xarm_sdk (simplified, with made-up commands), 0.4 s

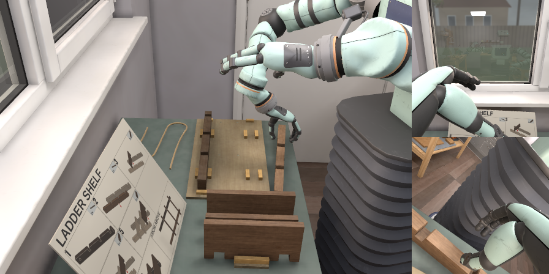R 270 -184 105, -4 -4 -100, -92 39 2, 40, tips 13 13 105, 18 65 105, 4 66 105. L 508 194 496, 27 -75 -60, -95 -11 -30, 81, tips 13 10 103, 18 -89 104, 3 -89 105. Base. Camera 722 799 764, -19 -83 -53, -98 22 -1
right.set_servo_cartesian([269.8, -184.0, 105.4, 178.9, -2.8, -112.9])
right.set_gripper_position(422)
right.move_thumb(12.9, 12.9, 104.6)
right.move_index(17.8, 65.4, 105.1)
right.move_middle(3.7, 65.8, 105.0)
left.set_servo_cartesian([508.2, 193.8, 496.5, -153.4, -47.9, -103.9])
left.set_gripper_position(850)
left.move_thumb(12.7, 10.3, 103.3)
left.move_index(17.8, -89.0, 104.3)
left.move_middle(3.4, -89.5, 105.3)
base.move(0.0, 0.0, 0.0)

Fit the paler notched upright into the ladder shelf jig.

right.set_servo_cartesian([272.0, -181.0, 106.2, 178.1, -3.0, -112.9])
right.set_gripper_position(421)
right.move_thumb(12.8, 13.2, 104.6)
right.move_index(17.7, 65.2, 104.9)
right.move_middle(2.8, 65.4, 105.5)
left.set_servo_cartesian([507.8, 193.5, 496.7, -153.4, -47.9, -104.0])
base.move(0.1, -0.1, 0.0)
